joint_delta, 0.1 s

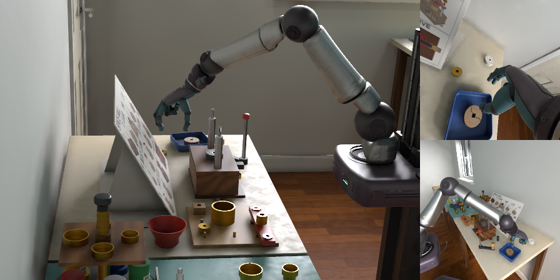R joints 11 41 -33 85 63 38 -65, 603 -279 61, 0 1 -100, 99 -17 0, 59, tips 15 10 124, 23 84 126, 6 84 126, -10 41 63, -22 40 58. Torso joints 559. Base. Camera 776 1777 801, -13 -93 -35, -99 12 4

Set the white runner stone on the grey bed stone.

R469597457356471518653501t500500500i500501500m500501500r500500502l501500501 B500500500
